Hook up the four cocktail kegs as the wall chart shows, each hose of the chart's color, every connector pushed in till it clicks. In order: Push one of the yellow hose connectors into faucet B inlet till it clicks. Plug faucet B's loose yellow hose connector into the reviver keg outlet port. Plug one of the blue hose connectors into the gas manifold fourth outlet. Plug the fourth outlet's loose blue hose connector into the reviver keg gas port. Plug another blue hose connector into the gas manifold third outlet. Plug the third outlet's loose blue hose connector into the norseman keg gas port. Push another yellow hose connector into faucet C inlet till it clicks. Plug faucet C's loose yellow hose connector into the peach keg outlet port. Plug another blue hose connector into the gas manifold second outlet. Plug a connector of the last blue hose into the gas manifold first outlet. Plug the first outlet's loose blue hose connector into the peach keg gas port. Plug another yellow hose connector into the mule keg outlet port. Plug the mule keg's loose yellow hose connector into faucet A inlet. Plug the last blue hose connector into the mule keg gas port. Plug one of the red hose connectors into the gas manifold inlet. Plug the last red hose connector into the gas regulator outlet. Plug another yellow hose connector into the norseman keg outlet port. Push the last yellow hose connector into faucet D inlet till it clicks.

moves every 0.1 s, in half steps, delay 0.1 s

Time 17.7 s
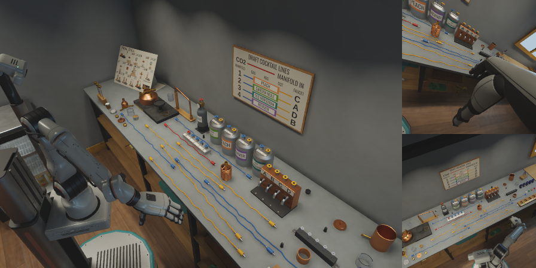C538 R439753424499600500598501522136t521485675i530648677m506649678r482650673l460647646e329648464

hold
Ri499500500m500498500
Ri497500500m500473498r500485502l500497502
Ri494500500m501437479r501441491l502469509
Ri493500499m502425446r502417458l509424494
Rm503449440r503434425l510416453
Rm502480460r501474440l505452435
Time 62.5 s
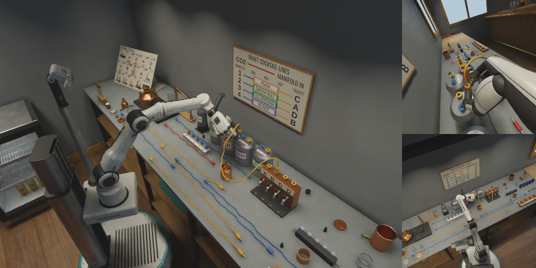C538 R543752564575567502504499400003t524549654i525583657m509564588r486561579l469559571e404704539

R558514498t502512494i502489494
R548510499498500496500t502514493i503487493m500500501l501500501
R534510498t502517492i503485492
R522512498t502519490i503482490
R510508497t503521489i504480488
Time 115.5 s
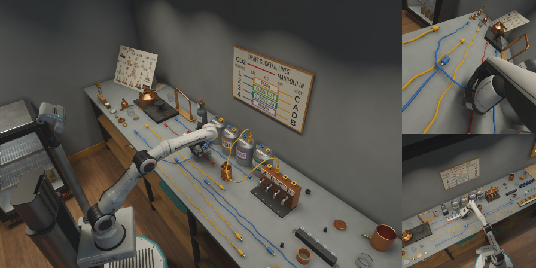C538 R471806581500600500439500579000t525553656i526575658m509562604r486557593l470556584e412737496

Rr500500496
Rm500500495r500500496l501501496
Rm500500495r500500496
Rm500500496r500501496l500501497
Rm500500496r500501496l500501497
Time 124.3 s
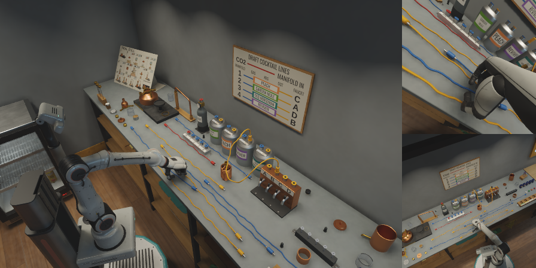C538 R442807539500600500576500565017t524539654i524594656m509562603r486558588l469556582e349700449

R509446489496500496500m500500502r500500503l501500502
R527462469489500491500r500500503
R547476450482500484500i500499500
R559490435476500481500r500499502
R563494431473500479500
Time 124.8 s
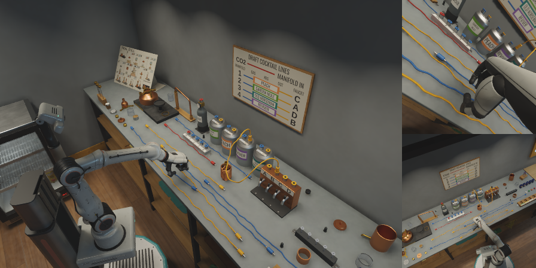C538 R450796531509599491576499565018t524539654i524595657m509561606r486558593l470556585e347701448

R565484430473498477500
R559472437475496479500
R552476444476496483500
R545494453480498484500
R527518473487498487500
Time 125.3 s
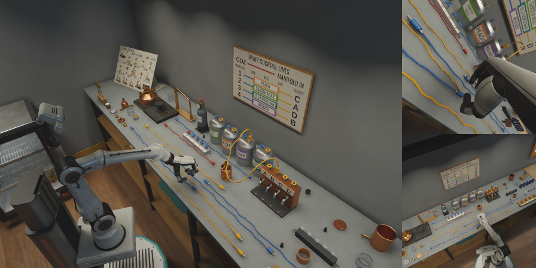C538 R466792514526592470575500567018t524539654i524594657m509561606r486557594l470556585e348700449

R511532489
R502524496
R500508498498500498500
hold
hold
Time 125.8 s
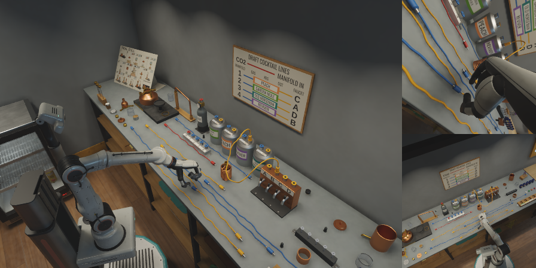C538 R469796511531589466574500567018t524539654i524594657m509561606r486557594l470556585e349700450

R500500498
hold
hold
R502500500
hold
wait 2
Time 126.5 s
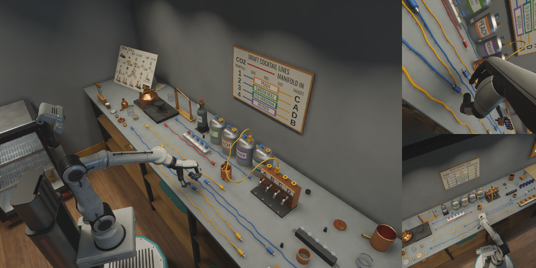C538 R470796511531589466574500567018t524539654i524594657m509561606r486557594l470556585e350700451

R502514496491496491500t500501500i500498499
R506530495482490480500t500503499i501496498m500500497r500500498l500500498
R506538497477488476500t500501500i500499500m500501500r499500500l500500499
R504536500479488478500m500500501r500500501l500500501
R502538500486490485500r500500501l500500501
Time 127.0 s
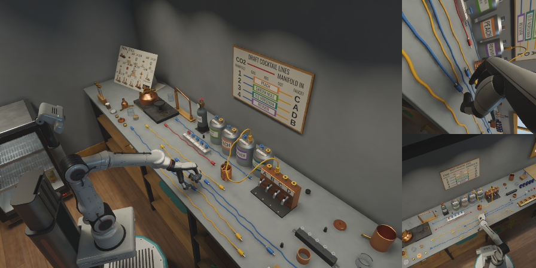C538 R472802510544579458570500572015t524541654i524593656m509562604r485557593l470556584e353700453

R502538500493494493500
R502532498498498496500
R500526498
R498514498
hold
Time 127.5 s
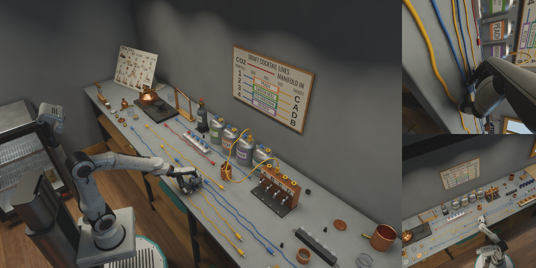C538 R472810510550574455567500574016t523540654i524593656m509561605r486557594l469556585e356700456

hold
R500504498t501504501i500496500
R500502498t501505501i500495500
hold
R500500498i501495500
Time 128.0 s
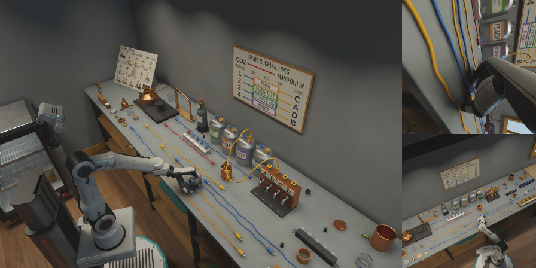C538 R472810510550574456567499574010t523544655i525590657m509561605r486557594l469556585e356700456

Ri501495500
Rt501502500i501495500
Rt501503500i501495500
Rt501499500i501495500
Ri500494500
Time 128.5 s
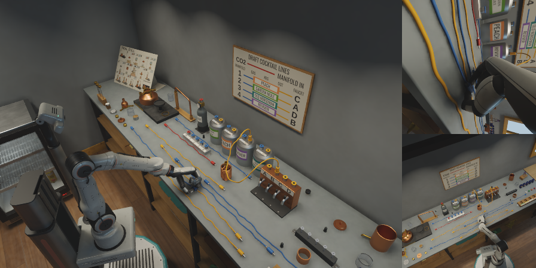C538 R472810510550574456567499574006t524546655i526585657m509561605r486557594l469556585e356700456

Ri500494500
Ri500494500
Rt500506498i501495497m500501500
Rt502516494i503486492m500500496r500501497l501500497
Rt503525489i505479486m500499495r500500496l501501496
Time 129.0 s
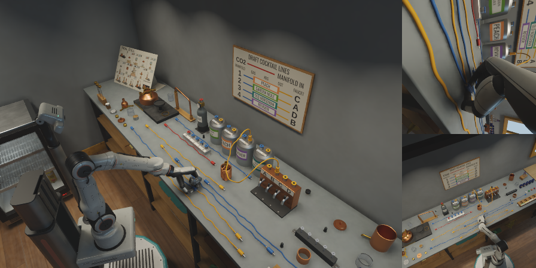C538 R472810510550574456567499574004t524546654i526581657m509562604r486557593l470556584e356700456

Rt503526487i505476485m500500495r500500496
Rt503525488m500500495r500500496l501501496
Rm500500495r500500496
Rm500500496r500501496l501501497
R498490498m500500496r500501496l500501497
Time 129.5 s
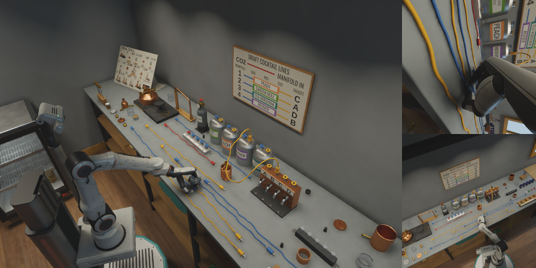C538 R472810510550574456567499574002t523548654i526581656m509561596r486557586l470557578e356700456

R500470498i505476486m500500496r500501496l500501497
R502452500t504523489i505478487m500500496r500501496l500501497
R502446502t503519492i504481490m500501496r500501496l500501497
R503442506t502514494i503485493m500501496r499501496l500501497
R507436509t502511495i502488494m500502498r499501497l500501497
